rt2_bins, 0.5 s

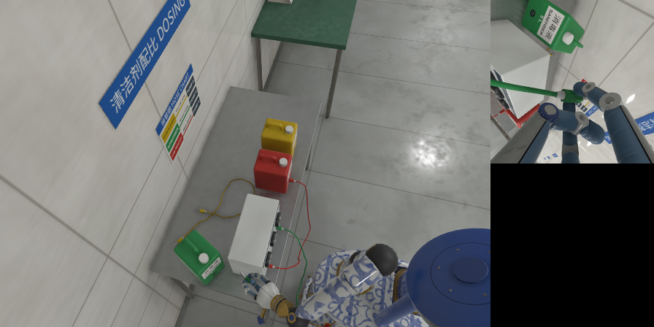R 466 192 1210, 79 -39 -47, 44 -18 88, 22, tips 0 28 103, 14 2 150, -14 3 150. Base. Camera 292 474 2559, 21 -49 -85, -96 -28 -8

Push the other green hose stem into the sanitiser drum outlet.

0 137 130 75 137 157 139 242 128 128 128 128 128 128 128 128 128 128 128 128
